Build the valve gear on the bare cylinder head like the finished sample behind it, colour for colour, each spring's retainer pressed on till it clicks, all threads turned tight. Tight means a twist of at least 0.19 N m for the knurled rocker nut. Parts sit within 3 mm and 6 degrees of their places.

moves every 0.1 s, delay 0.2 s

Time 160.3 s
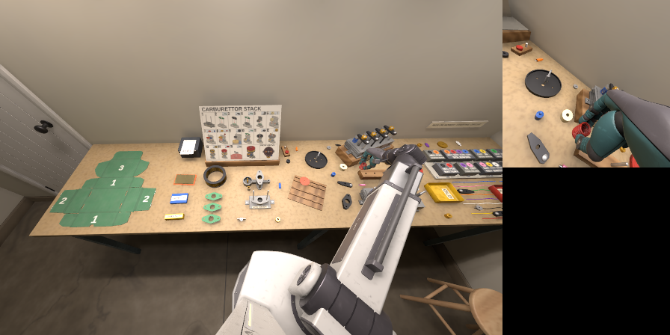C555 R643666373500600499496501600016t515531622i523561623m507562623r492528565l483531557e628617329

R540500468500470500500
R540504468500469501500
R537510471499470501500
R534515473499473500500
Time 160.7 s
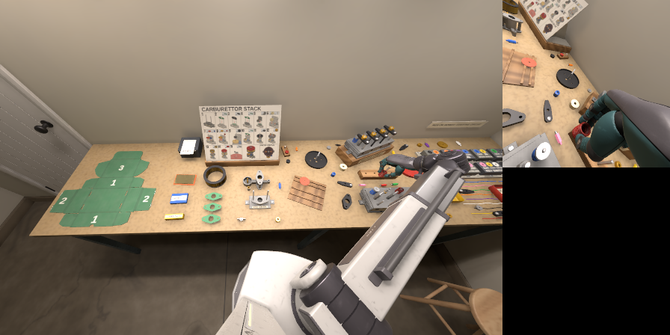C555 R658664361501600501456500590016t515531622i523561622m506562623r492528565l483531557e653615322

R522518482499480500500
R511519492499488500500
R504513497499494500500t501514495i499494498m500492496
Rt500511496i499495499m500493497
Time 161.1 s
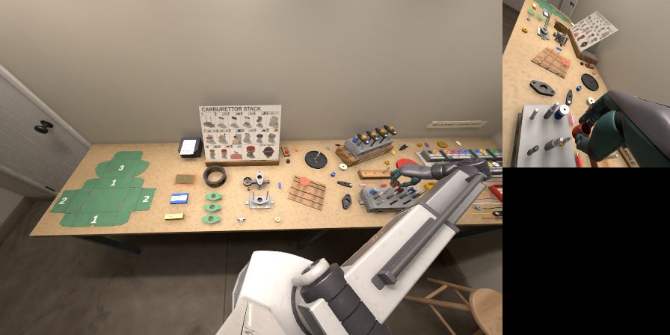C555 R671669350500600501425499566016t515531622i523561622m506562623r492528565l483531557e673619321

R500501501499500500500
hold
hold
hold
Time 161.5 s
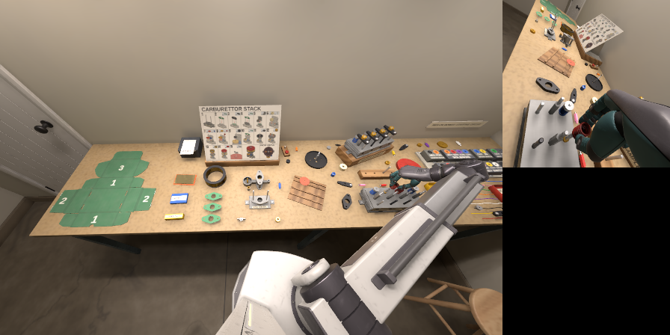C555 R672672349500600500421500562016t515530622i523562623m506562622r492528565l483531557e675622321

hold
R499502500
R499506500
R499512501
R500518501
R500520501
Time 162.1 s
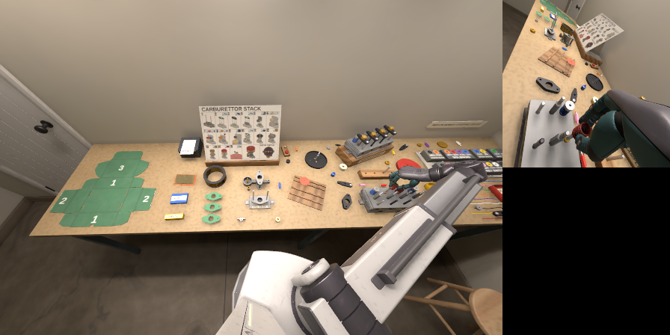C555 R672674349500600500422500562016t514530622i523561623m506562622r492528565l483531557e675623321

R500520500
R500515501
R500509501
R500505501
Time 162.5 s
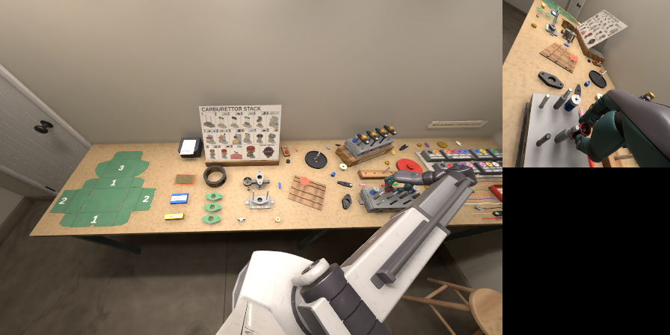C555 R671682349500600500421500562016t514530622i523561623m506562622r492528565l483531557e674630321

R500504500
R500503500
R500502500
R500501501
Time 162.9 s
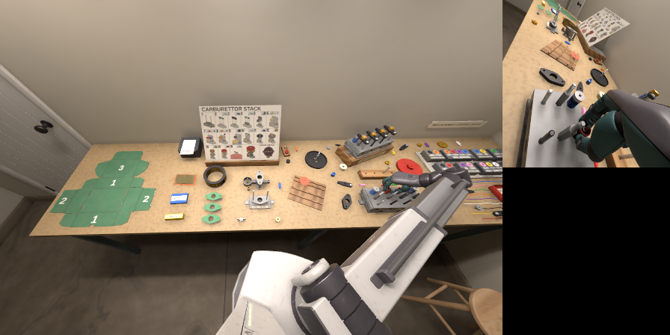C555 R671685349500600500422500562016t514530622i523561623m506562622r492528565l483531557e675633322

hold
hold
hold
Rt500506499i500498500m500496499r500500499l500501500
